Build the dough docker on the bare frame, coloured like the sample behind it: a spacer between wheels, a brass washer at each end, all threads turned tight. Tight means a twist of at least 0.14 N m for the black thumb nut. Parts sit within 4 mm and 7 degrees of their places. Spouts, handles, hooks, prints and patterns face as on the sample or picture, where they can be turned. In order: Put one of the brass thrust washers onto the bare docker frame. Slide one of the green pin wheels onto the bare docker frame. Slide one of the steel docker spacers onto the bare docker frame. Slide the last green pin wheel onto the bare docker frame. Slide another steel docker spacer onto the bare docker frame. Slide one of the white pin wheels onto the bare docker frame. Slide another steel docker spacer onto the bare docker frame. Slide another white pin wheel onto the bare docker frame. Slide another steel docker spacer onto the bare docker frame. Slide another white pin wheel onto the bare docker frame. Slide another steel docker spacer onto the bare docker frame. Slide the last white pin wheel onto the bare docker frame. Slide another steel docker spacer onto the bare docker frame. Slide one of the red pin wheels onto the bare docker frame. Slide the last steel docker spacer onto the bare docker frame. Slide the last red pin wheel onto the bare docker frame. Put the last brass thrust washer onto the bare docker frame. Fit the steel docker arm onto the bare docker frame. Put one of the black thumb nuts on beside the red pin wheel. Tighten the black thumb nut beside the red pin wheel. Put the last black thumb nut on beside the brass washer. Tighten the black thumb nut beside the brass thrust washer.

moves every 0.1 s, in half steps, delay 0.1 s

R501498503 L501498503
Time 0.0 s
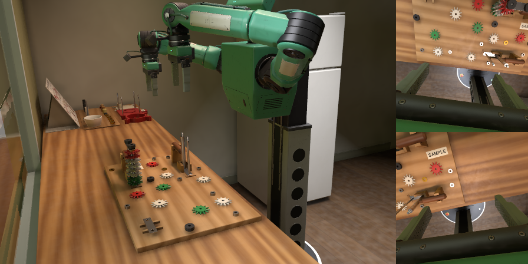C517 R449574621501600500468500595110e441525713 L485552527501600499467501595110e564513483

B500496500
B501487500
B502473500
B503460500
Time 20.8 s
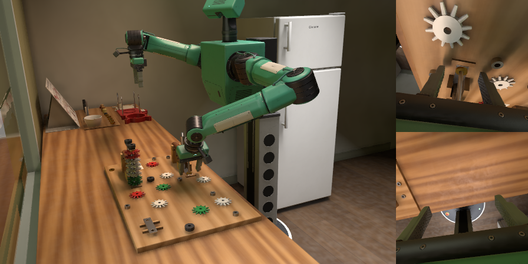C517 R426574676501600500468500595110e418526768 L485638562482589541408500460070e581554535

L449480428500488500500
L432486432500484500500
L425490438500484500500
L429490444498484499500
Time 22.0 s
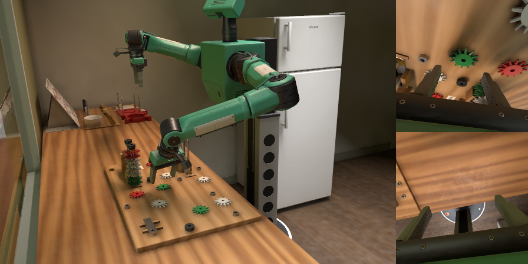C517 R426574676501600500468500595110e418526768 L462634538475589538417500444070e564559532

L499526504
L501524503
L503520503
L501516503
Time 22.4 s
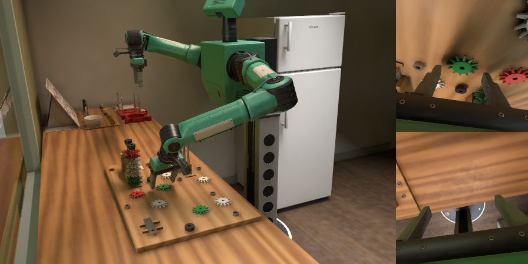C517 R426574676501600500468500595110e418526768 L462640538475589538417500444070e563560531

L501510503
hold
hold
L501498503500500500460
L501498503500500500460
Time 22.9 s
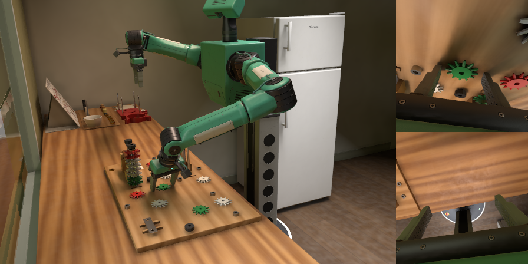C517 R426574676501600500468500595110e418526768 L462641538475589538417500444070e562561531

L501498503500500500460
L501496503500500500490
L501496503500500500490
L501496503500500500490
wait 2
L501498503
hold
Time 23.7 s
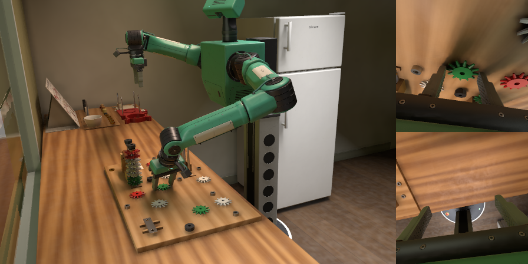C517 R426574676501600500468500595110e418526768 L462641538475589538417500444055e562561531

hold
L504474506498502499500
L509446510
L517418524500504500500
L526404538500506500500
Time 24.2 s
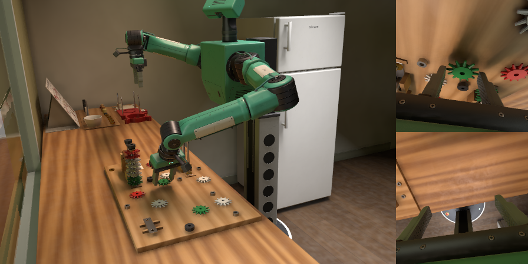C517 R426574676501600500468500595110e418526768 L463632540475589538416500446055e566558532

L534398545500508500500
L535398548500510500500
L538402551500510500500
L542408557500512500500
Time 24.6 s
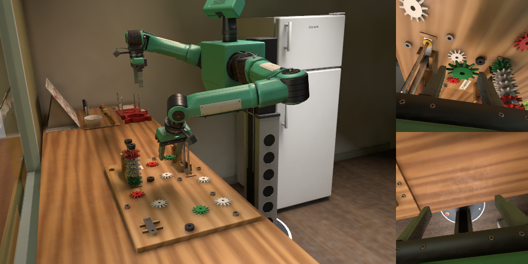C517 R426574676501600500468500595110e418526768 L471612550478590538413499451055e576554533

L549426567503512499500
L556446576503514499500
L550474569502512501500
L539494554500510500500
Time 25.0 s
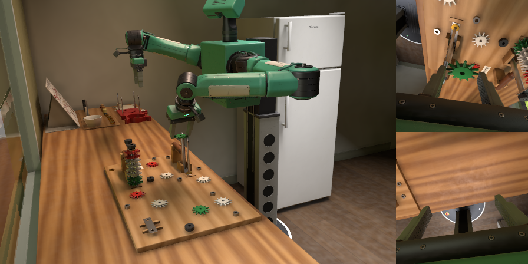C517 R426574676501600500468500595110e418526768 L481600563481589541409499459055e585552536

L522502530
hold
hold
hold
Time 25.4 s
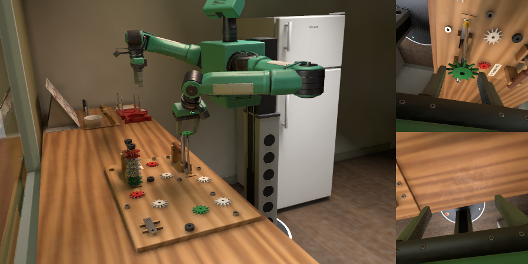C517 R426574676501600500468500595110e418526768 L484601567482589541408500461055e586551536

L501506503500502500500
L503512503
L503520503
L503526503
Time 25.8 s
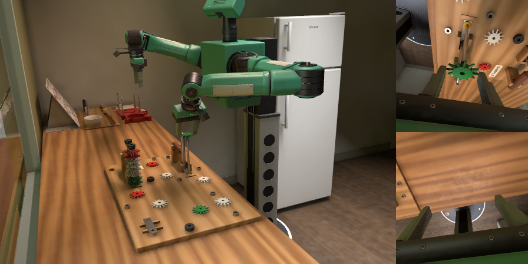C517 R426574676501600500468500595110e418526768 L484603567483589541408500462055e586551536

L501544503
L501560503
L501572503
L501574503
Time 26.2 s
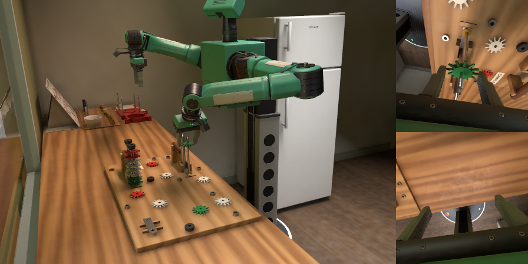C517 R426574676501600500468500595110e418526768 L484615567483589542408500462055e585552536

L501574503
L501572503
L503570503
L501566503
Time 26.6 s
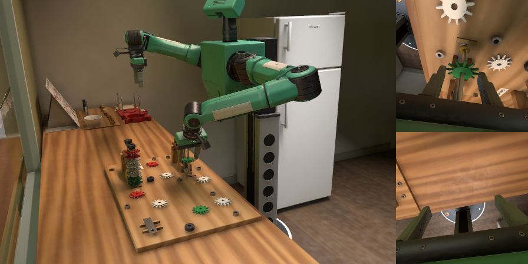C517 R426574676501600500468500595110e418526768 L484631567483589542408500462055e582554535

L501550503
L501532503500500500515
hold
L501502503
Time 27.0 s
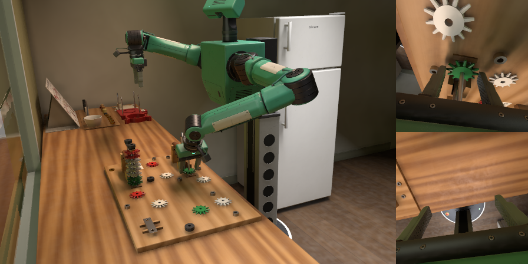C517 R426574676501600500468500595110e418526768 L484639567483589542408500462070e579555534

hold
hold
hold
L508488484
L509478465500502500461
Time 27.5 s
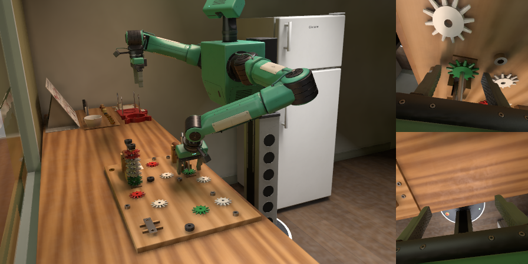C517 R426574676501600500468500595110e418526768 L485639565483589542408500462070e580555534

L488472448502512501500
L464472445502522501500
L453480456500524500500
L459488473498520499500
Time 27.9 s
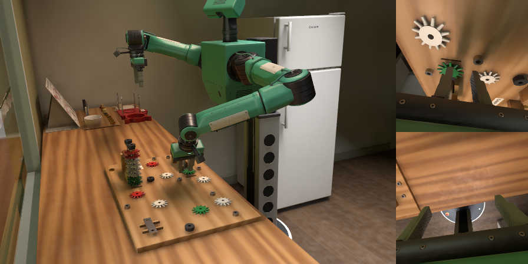C517 R426574676501600500468500595110e418526768 L479634555488589544404500473031e574557533

L478494491
L494496500499504502500
L503496503
hold
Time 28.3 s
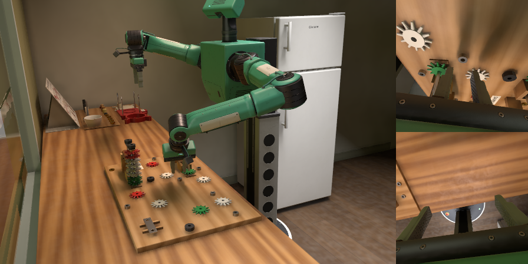C517 R426574676501600500468500595110e418526768 L476633553490589544402500478031e571558532

L501500503
L501512503
L501522503
L502524505
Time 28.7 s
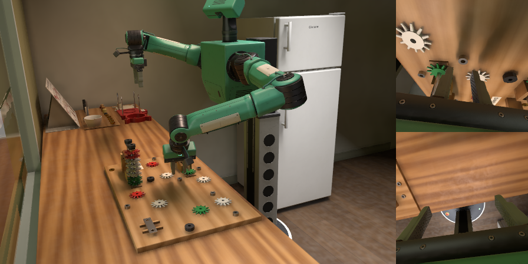C517 R426574676501600500468500595110e418526768 L476636553490589544402500478031e570559532

L500522504
L501522503
L502520501
L502510501
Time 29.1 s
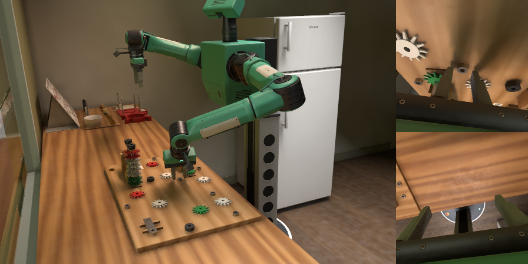C517 R426574676501600500468500595110e418526768 L476641553490589544402500478031e569560532

hold
hold
L501498503500500500469
L501498503
hold
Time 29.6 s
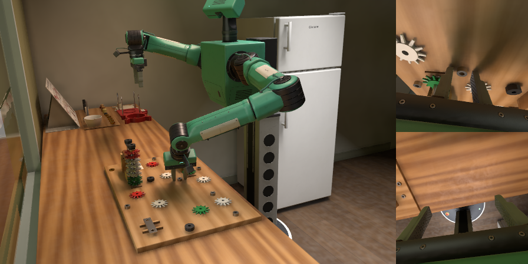C517 R426574676501600500468500595110e418526768 L476641553490589544402500478018e569560532

hold
hold
hold
L503472503500498500500
L502442505
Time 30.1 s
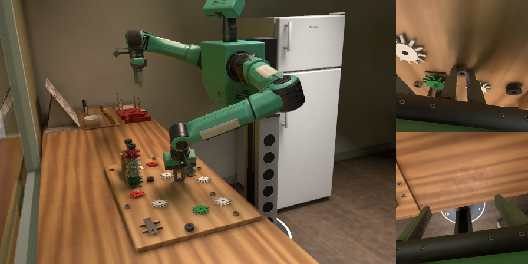C517 R426574676501600500468500595110e418526768 L476640553490589544403500478017e570560532

L505410510498496499500
L509392516500496500500
L511384517500494500500
L512384520500494500500
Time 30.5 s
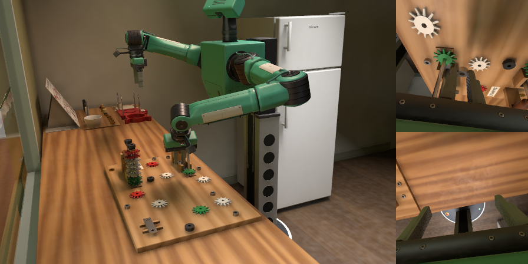C517 R426574676501600500468500595110e418526768 L478619556488589543403500474017e576555533

L516390530500490500500
L521404540500486500500
L526442549501484498500
L529480548501484498500
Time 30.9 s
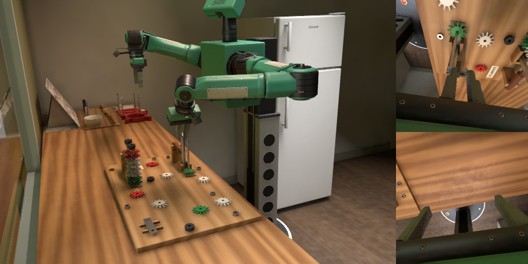C517 R426574676501600500468500595110e418526768 L482601563485589542406500466017e583552535

L518498531502488501500
L506500513
L501500503500500500500
hold
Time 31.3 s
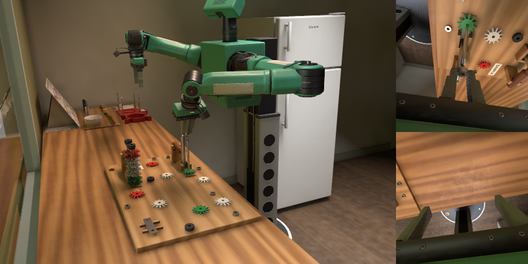C517 R426574676501600500468500595110e418526768 L484601567482589542408500461017e586551536

hold
L503504503
L506510502
L504516501
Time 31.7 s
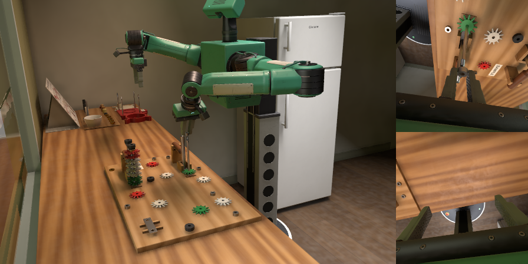C517 R426574676501600500468500595110e418526768 L484602567482589542408500461017e587551536

L502520501
L501536503
L501554503
L503566503
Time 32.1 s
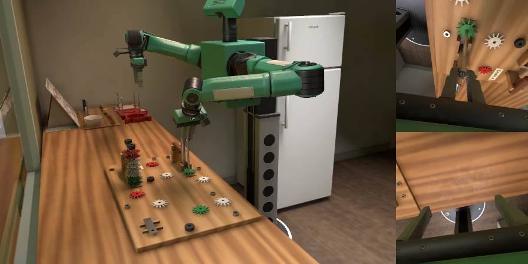C517 R426574676501600500468500595110e418526768 L484610566483589542408500461017e586551536

L501572503
L501574503
L502574501
L503570503
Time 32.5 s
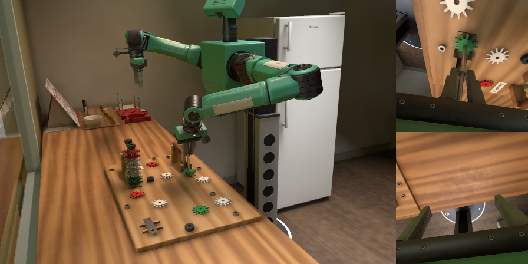C517 R426574676501600500468500595110e418526768 L484626566483589542408500461017e583553535

L503566503
L501548503
L501532503500500500514
L501514503
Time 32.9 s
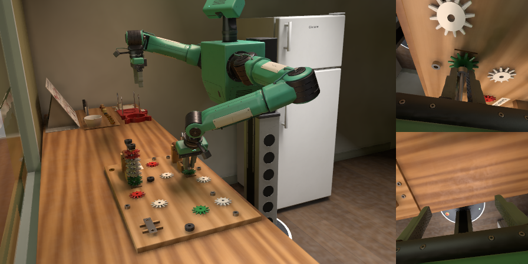C517 R426574676501600500468500595110e418526768 L484637566483589542408500461018e580555535

hold
hold
hold
hold
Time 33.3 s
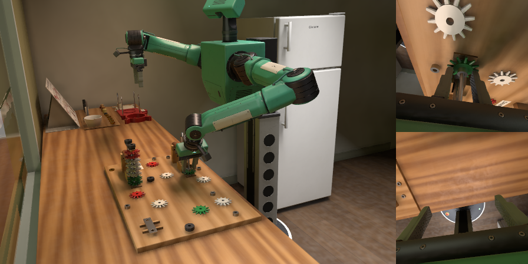C517 R426574676501600500468500595110e418526768 L484637566483589542408500461031e580555534

hold
L510488480500500500539
L519478456
L525476426500498500500
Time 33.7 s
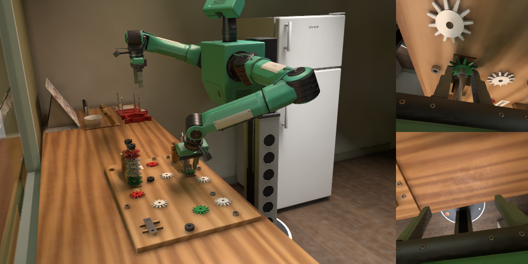C517 R426574676501600500468500595110e418526768 L486635562483589542408500461054e583553535

L524480406500496500500
L523488393500496500500
L519496391500496500500
L515498390500494500500
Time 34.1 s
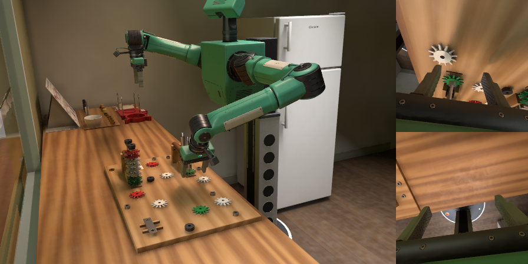C517 R426574676501600500468500595110e418526768 L490633540482589542409500459070e585552536

L515498390499494502500
L517498391497494501500
L519498391498494499500
L517496391500494500500
